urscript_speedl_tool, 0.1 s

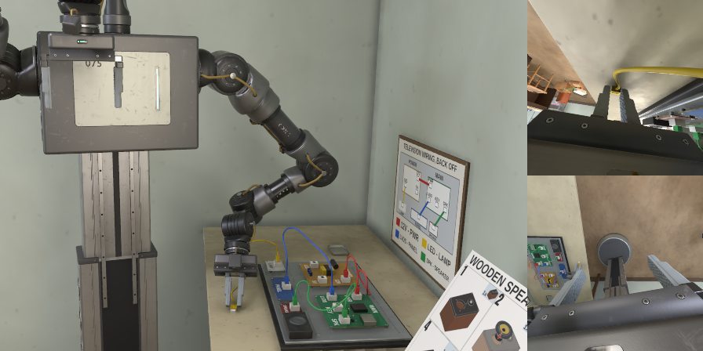R -327 96 1061, 0 100 0, -94 0 -35, 110. L -61 622 1363, -2 77 -64, 100 0 -3, 18. Base. Camera 640, 0 21 98, 100 -2 0

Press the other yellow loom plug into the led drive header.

speedl(in_tool([0.000, 0.000, 0.000, 0.00, 0.00, 0.00]), a=5) # right
rq_move(0) # right
speedl(in_tool([0.000, 0.000, 0.000, 0.00, 0.00, 0.00]), a=5) # left
rq_move(255) # left
set_base([0.000, 0.000, 0.00])
